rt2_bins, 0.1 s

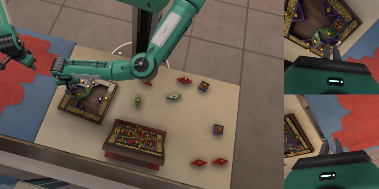R 532 -406 152, 0 0 -100, -8 -100 0, 24. L 533 -187 100, 0 0 -100, 47 -88 0, 11. Base. Camera 806 247 1139, -33 -7 -94, -35 93 5

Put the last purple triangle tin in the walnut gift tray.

0 128 128 128 128 128 128 200 128 128 126 128 128 129 255 128 128 128
